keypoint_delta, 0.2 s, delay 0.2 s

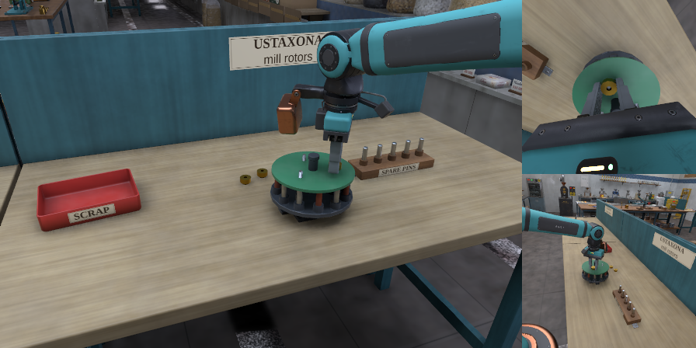R 155 382 745, 0 100 0, -27 0 -96, 26. Base. Camera 1294, 0 48 88, 100 0 0

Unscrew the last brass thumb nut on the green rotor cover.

R500499500474500470528500531 B500500500
